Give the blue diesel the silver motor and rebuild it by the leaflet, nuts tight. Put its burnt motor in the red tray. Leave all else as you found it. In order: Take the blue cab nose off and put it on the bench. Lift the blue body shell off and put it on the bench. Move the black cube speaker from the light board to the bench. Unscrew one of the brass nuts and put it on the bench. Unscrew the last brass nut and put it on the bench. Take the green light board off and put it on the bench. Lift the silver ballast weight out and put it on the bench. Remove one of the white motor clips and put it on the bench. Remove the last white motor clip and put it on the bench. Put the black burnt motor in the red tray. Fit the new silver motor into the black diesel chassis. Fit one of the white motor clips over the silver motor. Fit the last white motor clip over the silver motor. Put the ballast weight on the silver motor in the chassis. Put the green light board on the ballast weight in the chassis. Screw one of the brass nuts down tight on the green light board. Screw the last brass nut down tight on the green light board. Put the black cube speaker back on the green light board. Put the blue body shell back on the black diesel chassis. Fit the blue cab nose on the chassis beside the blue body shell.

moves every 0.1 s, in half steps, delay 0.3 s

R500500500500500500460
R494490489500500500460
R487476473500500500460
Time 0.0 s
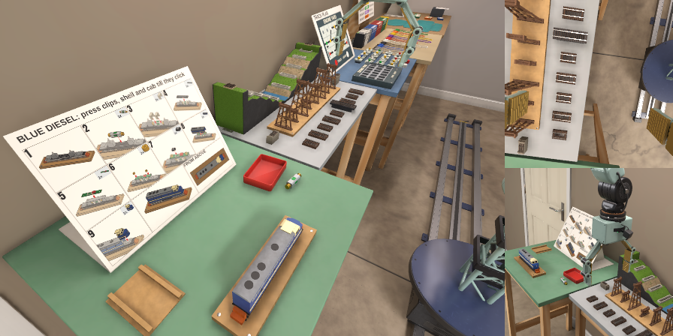C539 R589567470500600500584500446176e653389436

R473472448500500500460
R460480425500500500460
R449490407500498500460
R448496402500498500460
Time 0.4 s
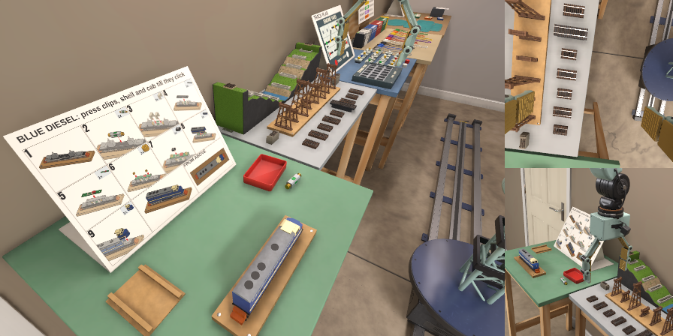C539 R587563466500600500584500446156e654387434

R448502402498500500460
R445508404496500501460
R448510402496498501465
R450512403
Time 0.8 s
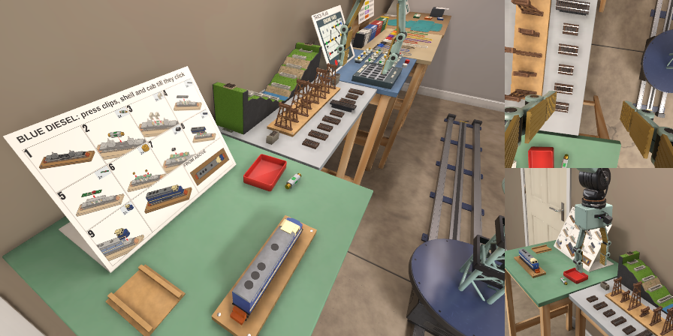C539 R577561447500600502584501446098e650387423

R448514402
R447516404
R447518404
R447520404
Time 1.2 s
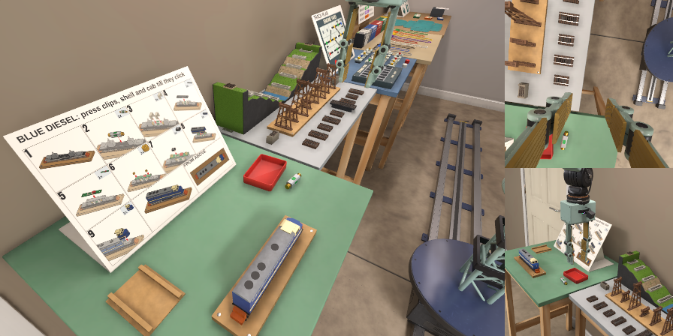C539 R566563426501600501584500446056e643390412

R447520404
R447522404
R449524405
R449526407
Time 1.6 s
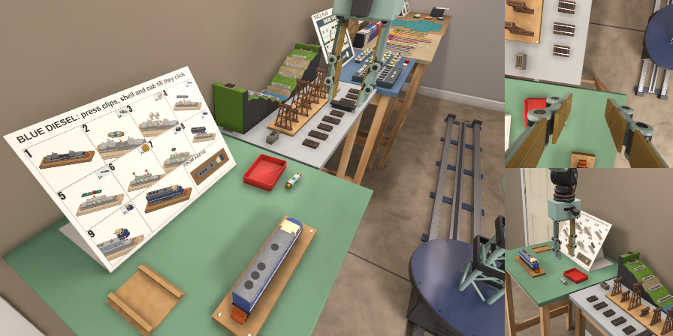C539 R556566407501600501584500446056e634395401

R447528406497498504500
R449530407
R449532407
R449534408
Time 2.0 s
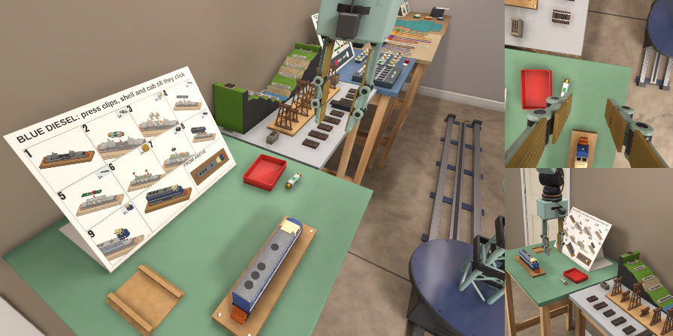C539 R545571387501600501584499446056e626402389

R449538408
R451542409
R452548413
R455558418
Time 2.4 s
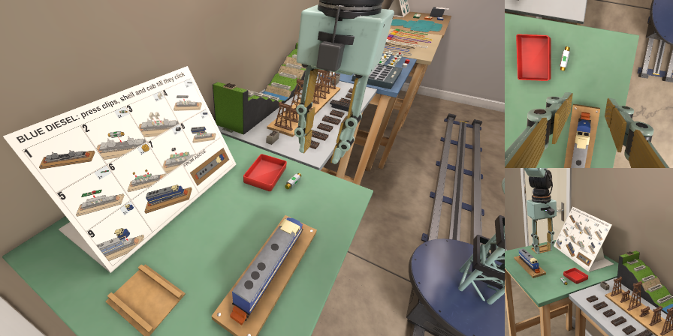C539 R534578367501600501585500447056e617411377

R464560436
R477556461
R489538484
R495518495
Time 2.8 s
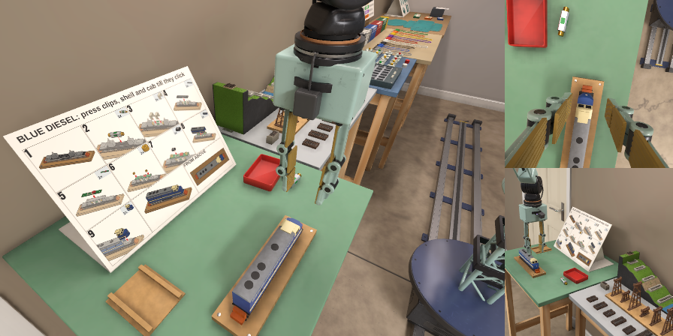C539 R523589346502600501585499447056e608424366

hold
hold
R498502502498500502495
R494506501
